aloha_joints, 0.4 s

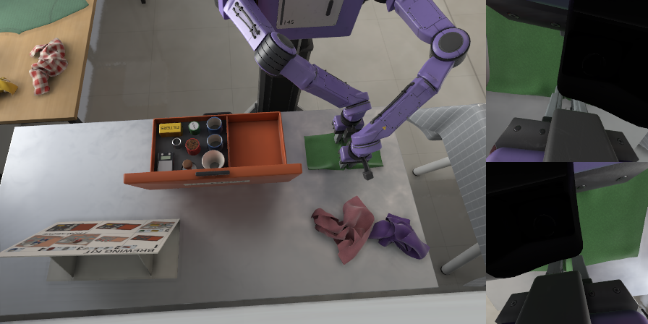R joints 96 -18 52 74 -60 -63 104, 409 139 15, 8 0 -100, 1 -100 0, 21. L joints 91 28 59 84 -62 -73 -106, 512 138 15, -7 0 -100, -1 100 0, 20. Torso joints 837. Base. Camera 958 -258 1111, -40 2 -92, 7 100 -1
[1.582, 0.486, 1.028, 1.466, -1.075, -1.269, -1.856, 0.22, 1.671, -0.317, 0.909, 1.295, -1.039, -1.097, 1.814, 0.23, 0.837, 0.000, 0.000, 0.000]

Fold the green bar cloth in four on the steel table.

[1.573, 0.481, 1.028, 1.452, -1.069, -1.269, -1.866, 0.14, 1.661, -0.319, 0.903, 1.286, -1.042, -1.092, 1.808, 0.13, 0.836, 0.000, 0.000, 0.000]
